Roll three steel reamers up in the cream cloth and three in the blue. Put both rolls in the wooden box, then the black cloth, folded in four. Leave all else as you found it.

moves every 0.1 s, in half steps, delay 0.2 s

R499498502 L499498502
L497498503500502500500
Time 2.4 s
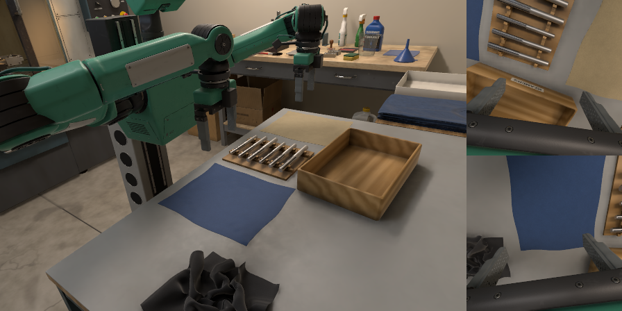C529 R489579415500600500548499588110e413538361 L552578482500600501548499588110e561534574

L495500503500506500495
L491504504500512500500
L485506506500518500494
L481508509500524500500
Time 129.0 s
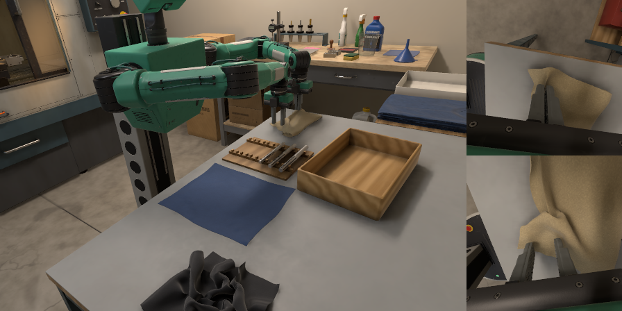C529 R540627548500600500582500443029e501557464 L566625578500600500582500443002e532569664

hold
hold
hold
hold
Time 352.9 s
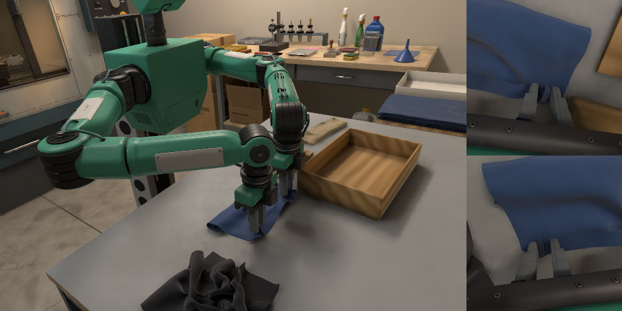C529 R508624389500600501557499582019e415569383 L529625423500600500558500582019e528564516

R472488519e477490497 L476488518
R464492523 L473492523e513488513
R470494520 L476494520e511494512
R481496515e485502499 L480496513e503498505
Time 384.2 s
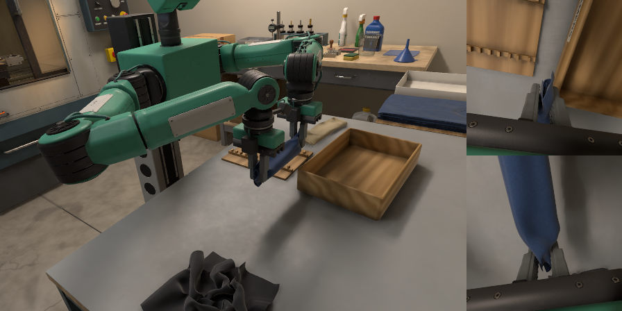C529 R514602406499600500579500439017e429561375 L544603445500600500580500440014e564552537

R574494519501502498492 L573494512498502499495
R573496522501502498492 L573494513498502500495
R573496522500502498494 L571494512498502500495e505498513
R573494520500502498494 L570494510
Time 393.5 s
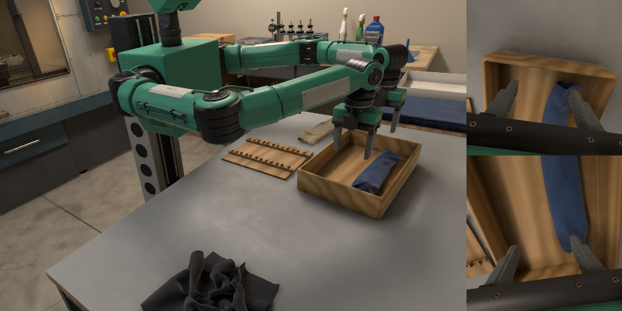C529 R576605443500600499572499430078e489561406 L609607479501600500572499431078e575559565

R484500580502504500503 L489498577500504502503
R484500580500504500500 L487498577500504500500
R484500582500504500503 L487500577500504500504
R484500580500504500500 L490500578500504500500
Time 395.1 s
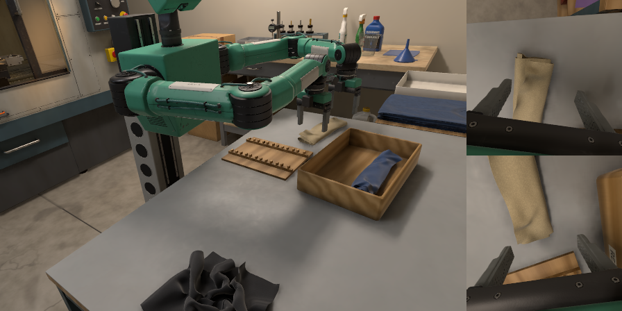C529 R564616506500600499565499424094e508566432 L601617540501600499566499424094e568564627

R495512512 L495512512502500500500
L497504503
L498498500
hold
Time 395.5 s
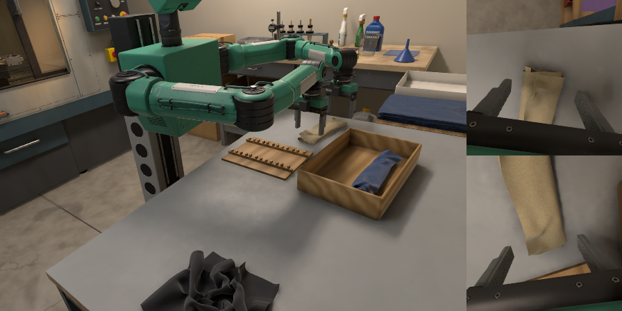C529 R564620509500600499565500424094e508568434 L601621543501600500565500424094e566566630

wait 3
R498498499 L497496497
R497498497 L499496494
hold
L498498499
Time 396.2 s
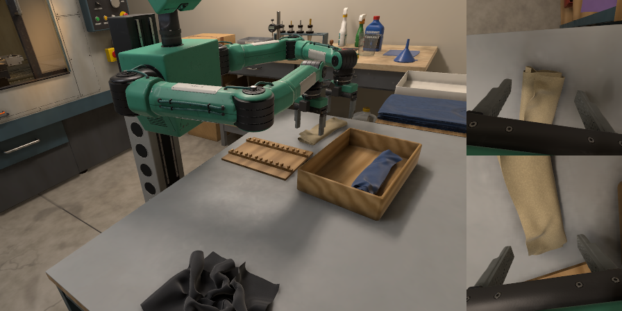C529 R564620509500600499565500424094e508568434 L601621543501600500566500424094e567566629

hold
hold
R498506500 L496506499
R498514499 L496514499
R498528499 L497528497
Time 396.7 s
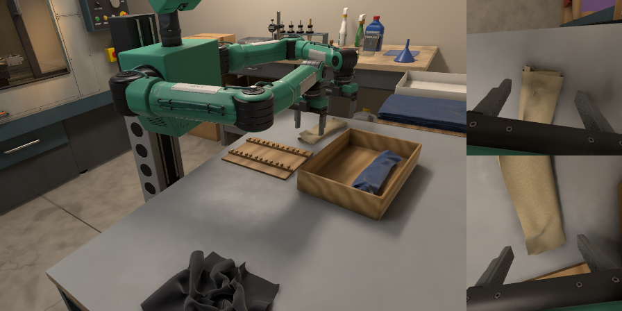C529 R564620509500600499565500424094e508568434 L601621542501600500566500424094e567566629

R498536499 L497536497
R498534499 L495534497
R498526499 L495526497
R498514499 L496514499
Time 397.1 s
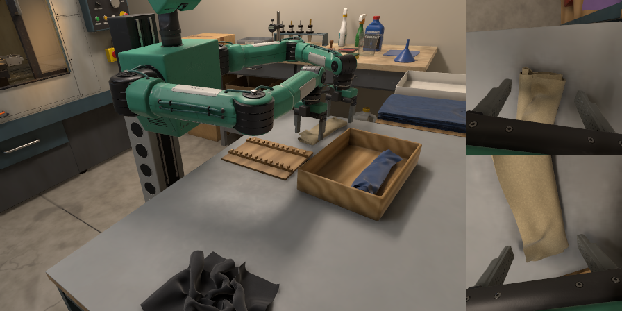C529 R564626509500600499565500424094e508572434 L600628542501600500566500425094e567569629

R498508499 L498508499
hold
hold
hold
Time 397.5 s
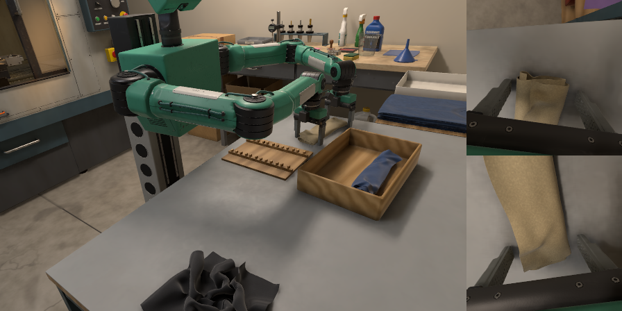C529 R564629509500600499565500424094e508573434 L600631542501600500566500424094e567570629

R496500499500500500490 L498498500500500500490
hold
R498500499
hold
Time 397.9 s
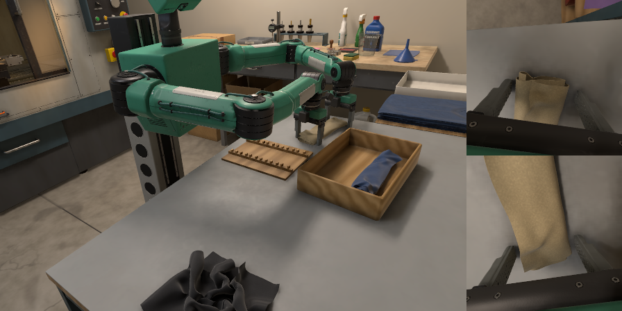C529 R563630509500600500565500424084e508574433 L600631542501600500566500424084e567570629

R500500498500500498490 L498498499500500500490
hold
hold
hold
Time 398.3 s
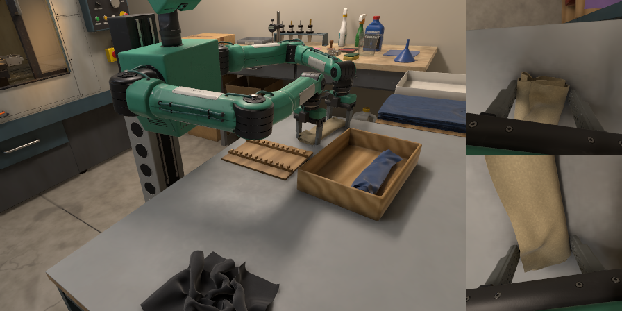C529 R564630509500600500565500424075e508574433 L600631542500600500566500424074e567570629

R498500499498502499489 L498498499500500500490
hold
R500500498
R500500498500500500500
R500500498500500500490 L498498500500500500490
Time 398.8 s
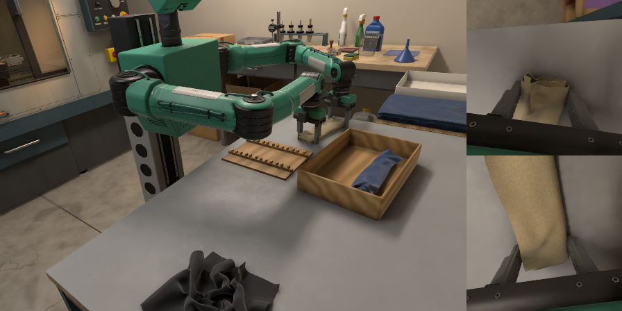C529 R563630509500600500565500424064e508574433 L600631542500600500566500424064e567570629

hold
hold
R498498499500500498497
hold
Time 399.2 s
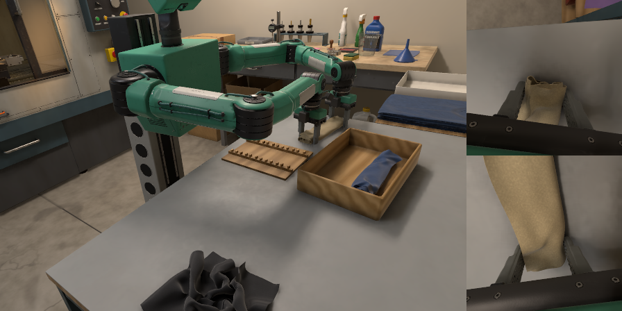C529 R564630509500600500565500424055e508574433 L600631542500600500566500424054e567570629

hold
R498500499498500500490 L498498499500500500490
R498500499498500500490
hold
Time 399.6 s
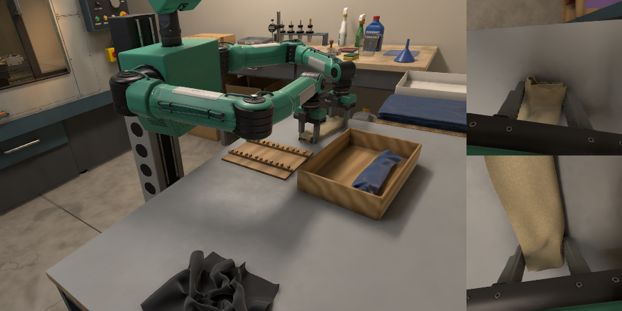C529 R564630509500600500565500424044e508574433 L600631542500600500566500424053e567570629

hold
R498500499500500500490 L498498499500500500490
R498500499500500498490 Le501494498
hold
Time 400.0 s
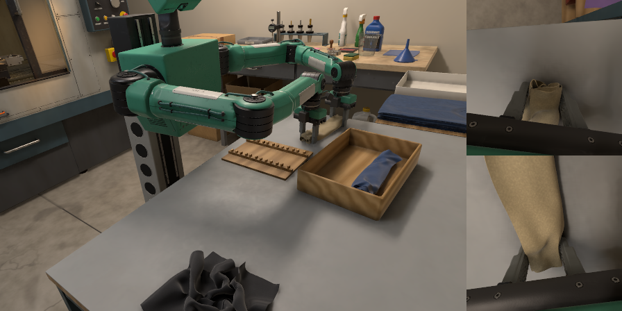C529 R564630509500600500565500424034e508574434 L600631542500600500566500424035e567570629

R500500498500500500500
L498498500
R498500499500500500490 L498496500500500498490
hold
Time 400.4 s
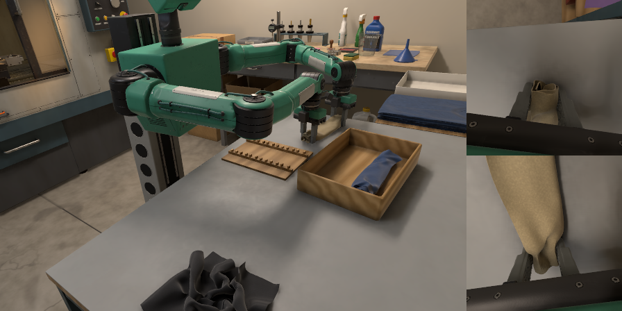C529 R564630509500600500565500424033e508573433 L600631542500600500566500424034e567569629

L498498499500500500497
hold
R498500499500500500490 L498498499500500500490
hold
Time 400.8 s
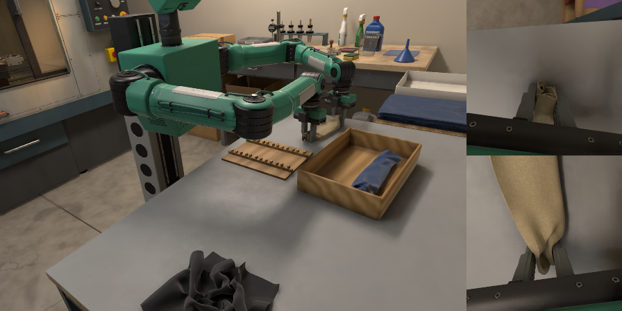C529 R564630509500600500565500424024e508573433 L600631542500600500566500425023e567569629

hold
hold
R498498500500500498491 L496498499500500500492
R498498500500500498491 L496498499500500500492
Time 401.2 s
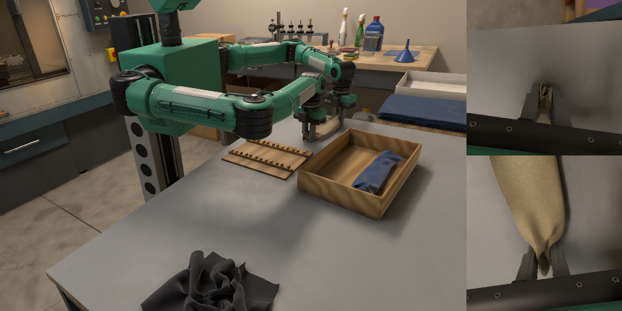C529 R563630509500600500565500424014e508574433 L601631542501600500566500425010e567569629

R498500500500500500494 L495498497500502500495
R498500500500500500494 L495496497500502500495
R499500502500500500494 L495498497500500500495
R499500502500500500495 L497498497500500500495
